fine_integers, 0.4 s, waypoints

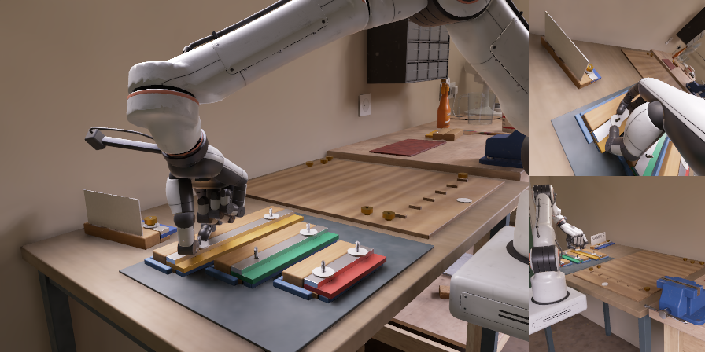R 521 428 28, 0 0 -100, 50 -87 0, 17, tips 24 39 155, 25 91 156, 9 64 88, -14 61 79, -31 60 72. Camera -38 858 317, 67 -71 -24, -73 -68 -4
52075,42771,2809,-30343,-8135,-9,1721,2430,3895,15510,2453,9096,15620,918,6395,8850,-1424,6144,7920,-3140,5967,7201

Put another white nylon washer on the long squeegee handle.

52092,42684,5882,-30358,-8067,-5,1792,2428,3941,15510,2412,9460,15714,918,6245,9600,-1424,5944,8320,-3090,5767,7601
